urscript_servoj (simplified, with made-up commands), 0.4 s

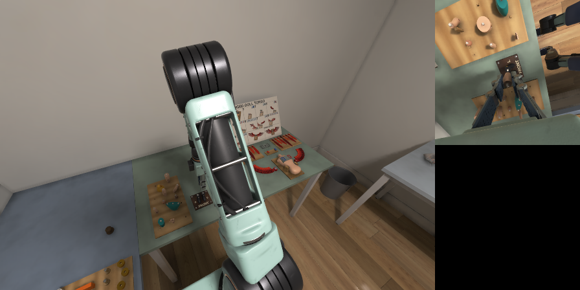R joints -8 32 -14 118 16 32 76, 458 -28 123, 1 2 -100, -100 7 -1, 21. Torso joints 360. Base. Camera -3 100 766, 70 -32 -64, -41 -91 0
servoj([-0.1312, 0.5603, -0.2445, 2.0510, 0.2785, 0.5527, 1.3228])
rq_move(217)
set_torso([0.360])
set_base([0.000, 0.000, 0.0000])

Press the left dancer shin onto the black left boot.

servoj([-0.1239, 0.6347, -0.2332, 2.0537, 0.3336, 0.4718, 1.3623])
rq_move(255)
